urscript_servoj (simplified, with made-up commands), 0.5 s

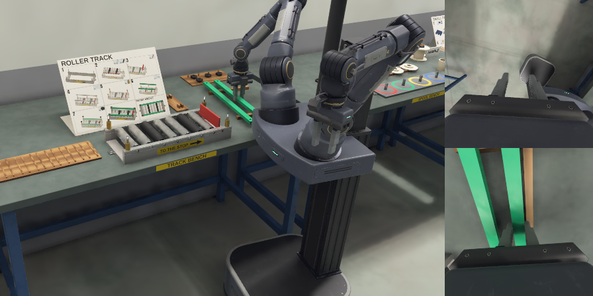R joints -36 -35 -112 122 -64 38 50, 60 -514 32, 0 1 -100, -100 -8 0, 23. L joints -16 -15 -38 99 -27 85 -1, 267 446 332, 0 0 -100, 34 -94 0, 43. Torso joints 581. Base. Camera 1012 1426 981, -36 -79 -49, -92 38 6
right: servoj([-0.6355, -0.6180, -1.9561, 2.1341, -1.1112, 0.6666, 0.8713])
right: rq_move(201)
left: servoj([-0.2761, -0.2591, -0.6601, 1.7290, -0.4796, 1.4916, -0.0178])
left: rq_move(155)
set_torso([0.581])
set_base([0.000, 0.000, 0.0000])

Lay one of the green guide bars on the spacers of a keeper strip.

right: servoj([-0.3619, -0.5280, -1.4990, 2.0368, -0.8314, 0.9484, 0.4643])
right: rq_move(224)
left: servoj([-0.2763, -0.2595, -0.6589, 1.7270, -0.4797, 1.4942, -0.0176])
set_base([0.000, 0.000, 0.0004])
